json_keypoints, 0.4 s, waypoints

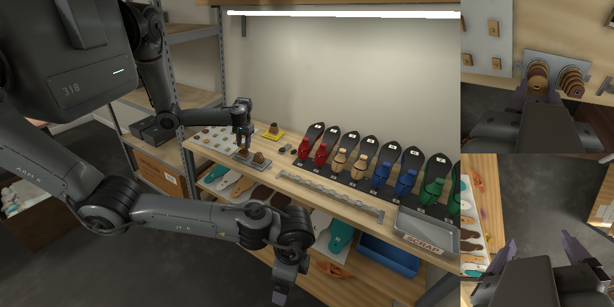R 584 -90 115, 0 0 -100, 0 -100 0, 94. L 285 490 87, 0 1 -100, 96 -27 0, 40. Base. Camera 577 -374 699, -32 75 -59, 93 36 -4
{"right": {"points": [583.8, -89.7, 235.3, 583.8, -32.8, 115.3, 583.9, -146.8, 115.4]}, "left": {"points": [284.8, 489.0, 207.5, 313.6, 481.6, 87.4, 256.2, 497.7, 87.5]}, "base": [0.0, 0.0, 0.000]}

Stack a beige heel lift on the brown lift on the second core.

{"right": {"points": [583.9, -89.7, 235.4, 583.9, -32.8, 115.3, 583.9, -146.8, 115.4]}, "left": {"points": [284.9, 489.5, 200.0, 294.8, 487.3, 80.0, 275.1, 492.8, 80.1]}, "base": [0.0, -0.1, 0.000]}
